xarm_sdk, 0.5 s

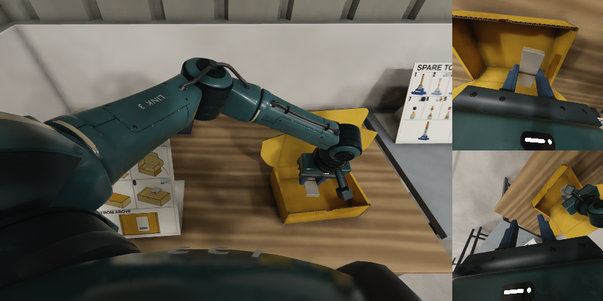R 414 -196 346, 25 12 -96, 2 99 13, 40. L 527 28 117, 18 11 -98, -49 87 1, 35. Base. Head 32 48. Camera 96 42 641, 57 36 -74, 53 -85 0
right.set_servo_cartesian([414.5, -196.2, 346.2, 172.3, 14.5, 176.9])
right.set_gripper_position(308)
left.set_servo_cartesian([526.8, 27.9, 116.5, 179.6, 12.4, -150.5])
left.set_gripper_position(267)
base.move(0.0, 0.0, 0.0)
head.move(32.0, 47.9)

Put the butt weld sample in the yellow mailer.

right.set_servo_cartesian([414.3, -196.2, 346.1, 172.2, 14.5, 176.9])
left.set_servo_cartesian([547.8, 4.3, 34.7, 180.1, 12.5, -149.4])
left.set_gripper_position(0)
base.move(-0.1, 0.1, 0.0)
head.move(31.9, 47.9)
